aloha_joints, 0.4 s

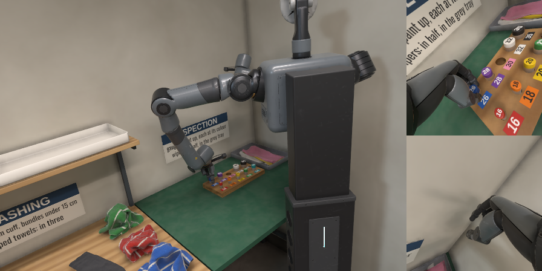R joints 67 0 -52 79 -2 -95 78, 635 155 453, 39 3 -92, 91 -19 37, 11, tips 17 27 124, 25 66 125, 6 43 74, -13 40 67. L joints -5 91 -67 109 -46 -28 146, 318 380 46, 2 -11 -99, -98 -21 0, 17, tips 17 -29 123, 25 -62 125, 6 -64 125, -14 -43 56. Torso joints 789. Base. Camera -1007 341 770, 94 4 -34, -1 -99 -13
[-0.092, 1.590, -1.176, 1.911, -0.805, -0.482, 2.540, 0.18, 0.017, -0.029, 0.123, 0.025, -0.062, 0.125, 0.006, -0.064, 0.125, -0.014, -0.043, 0.056, 1.175, -0.002, -0.907, 1.377, -0.029, -1.654, 1.364, 0.12, 0.017, 0.027, 0.124, 0.025, 0.066, 0.125, 0.006, 0.043, 0.074, -0.013, 0.040, 0.067, 0.789, 0.000, 0.000, 0.000]

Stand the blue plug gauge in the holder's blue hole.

[-0.091, 1.589, -1.176, 1.909, -0.804, -0.481, 2.539, 0.20, 0.017, -0.027, 0.124, 0.025, -0.064, 0.125, 0.006, -0.065, 0.125, -0.013, -0.043, 0.056, 1.175, -0.002, -0.907, 1.375, -0.028, -1.653, 1.364, 0.12, 0.017, 0.026, 0.124, 0.025, 0.066, 0.125, 0.006, 0.043, 0.075, -0.013, 0.040, 0.067, 0.789, 0.000, 0.000, 0.000]
